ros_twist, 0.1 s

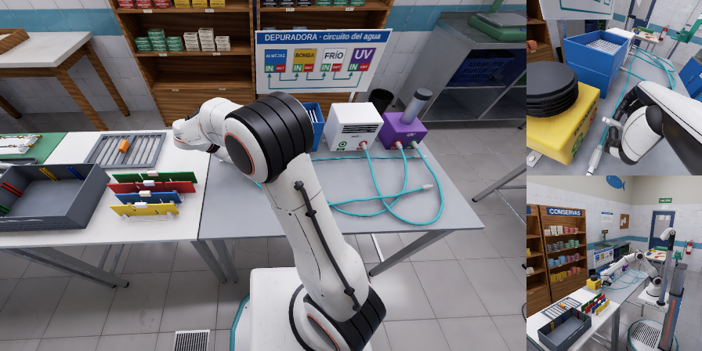R 622 225 39, 37 0 -93, 1 -100 1, 4, tips 24 48 154, 26 82 156, 9 64 89, -15 61 79, -31 60 72. Base. Head -2 52. Camera 17 155 688, 62 -2 -79, -3 -100 0

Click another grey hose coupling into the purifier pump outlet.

twist: {linear: {x: 0.006, y: 0.005, z: -0.010}, angular: {x: 0.00, y: 0.00, z: 0.00}}
gripper: {position: 0.000}
thumb: {thumb_x: 0.000, thumb_y: 0.000, thumb_z: 0.000}
index: {index_x: 0.000, index_y: 0.000, index_z: 0.000}
middle: {middle_x: 0.000, middle_y: 0.000, middle_z: 0.000}
ring: {ring_x: 0.000, ring_y: 0.000, ring_z: 0.000}
little: {little_x: 0.000, little_y: 0.000, little_z: 0.000}
cmd_vel: {linear: {x: 0.000, y: 0.000}, angular: {z: 0.00}}
head: {pan: 0.00, tilt: 0.00}
